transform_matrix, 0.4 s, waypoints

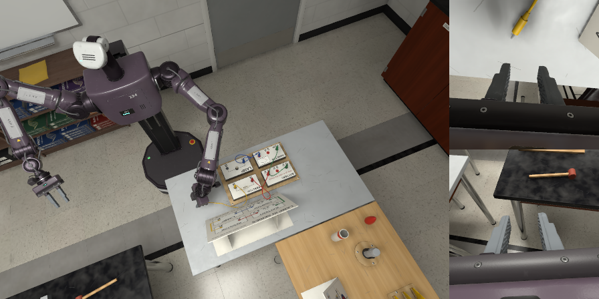R 420 -452 287, 79 19 -58, 24 -97 0, 36. L 588 116 87, 2 -38 -92, 100 4 0, 36. Base. Camera 1001 237 1437, -43 8 -90, 35 93 -8
right matrix: 0.559 0.238 0.795 0.420 0.138 -0.971 0.194 -0.452 0.818 0.001 -0.575 0.287; gripper: 0.036
left matrix: -0.038 0.999 0.019 0.588 0.924 0.042 -0.380 0.116 -0.380 0.003 -0.925 0.087; gripper: 0.036
base: 0.000 0.000 0.000

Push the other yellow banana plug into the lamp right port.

right matrix: 0.559 0.237 0.795 0.419 0.140 -0.971 0.192 -0.452 0.817 0.004 -0.576 0.287
left matrix: -0.036 0.999 0.023 0.588 0.924 0.042 -0.381 0.113 -0.382 0.007 -0.924 0.066
base: 0.000 0.001 0.000
